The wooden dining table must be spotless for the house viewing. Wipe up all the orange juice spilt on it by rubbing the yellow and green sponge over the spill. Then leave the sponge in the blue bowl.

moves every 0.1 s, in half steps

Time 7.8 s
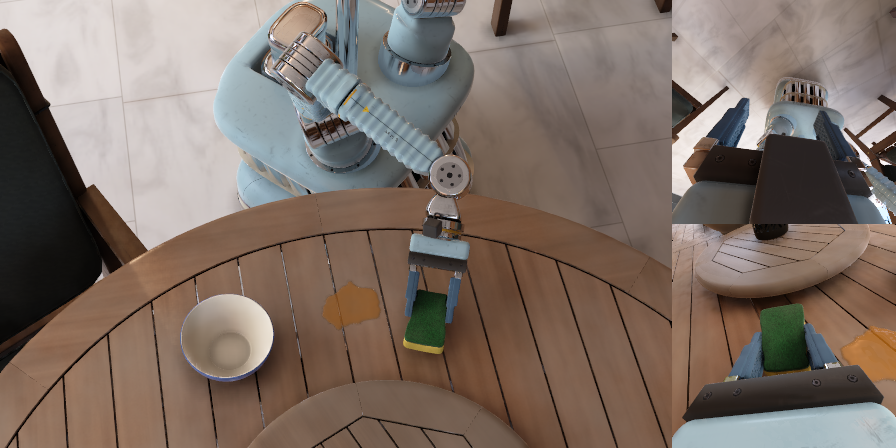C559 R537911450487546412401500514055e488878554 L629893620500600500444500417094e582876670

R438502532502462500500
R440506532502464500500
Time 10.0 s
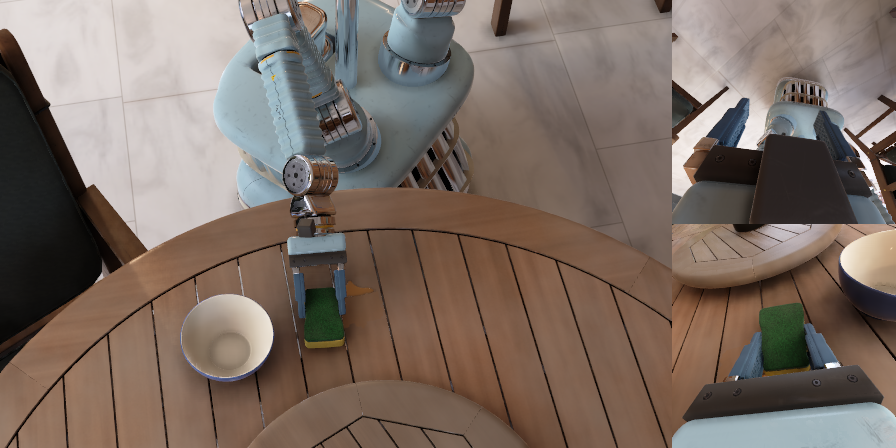C559 R495918455509546411400501491055e472875582 L629893620500600500444500417094e582876670

R520498538e513494532
R560498537e534490524
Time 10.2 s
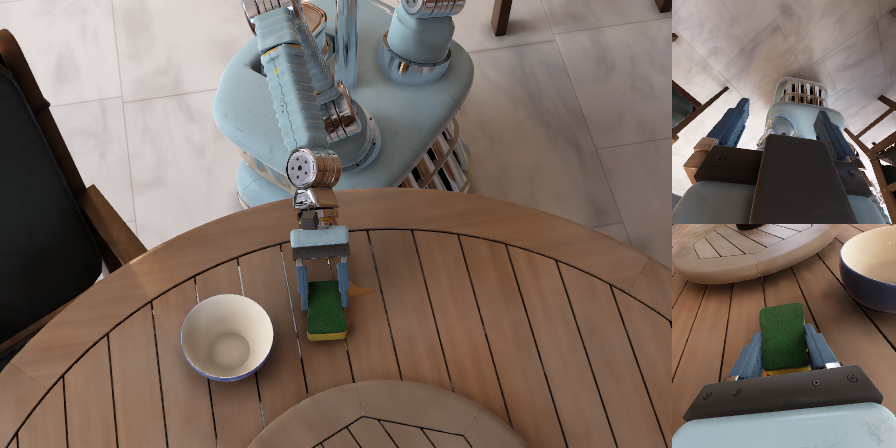C559 R498918458508546411400500491055e473874585 L629893620500600500444500417094e582876670

R585498531e543490513
R596500525502500500500e540492502
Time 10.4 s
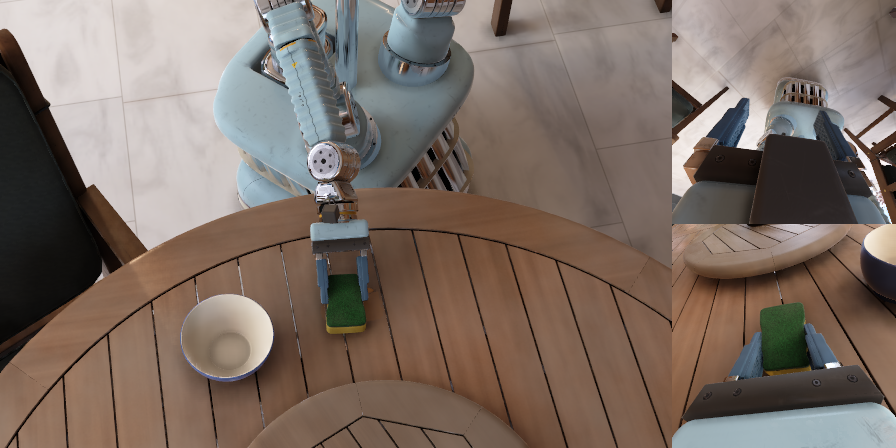C559 R507918461508546411400500491055e477873587 L629893620500600500444500417094e582876669

R594498526
R579498533
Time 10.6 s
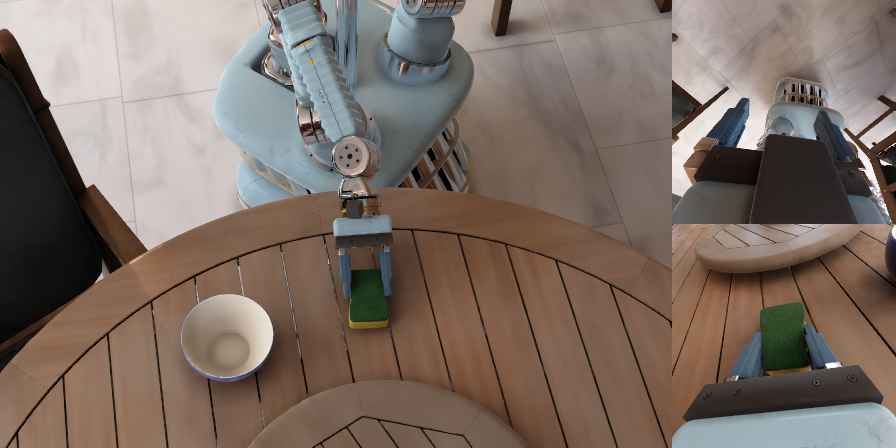C559 R516918464508546412400500491055e480873587 L629893620500600500444500417094e582876669

R552498538
R508498535
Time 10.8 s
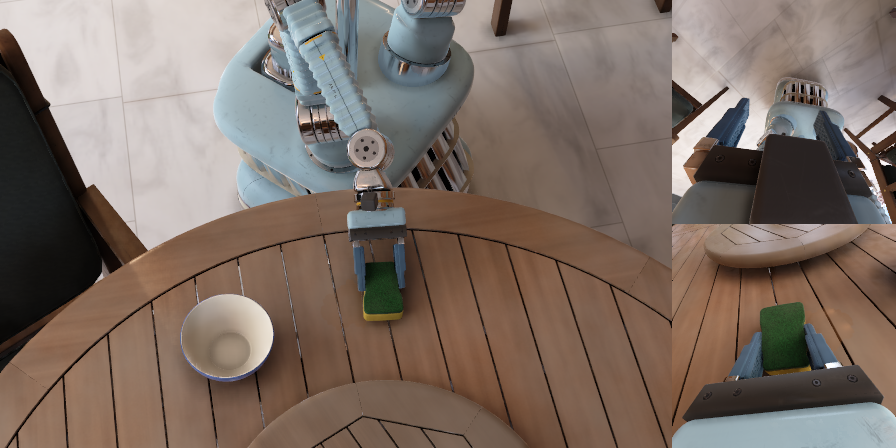C559 R521918467508546412400500491055e481872588 L629893620500600500444500417094e582876669

R467498527
R432498511
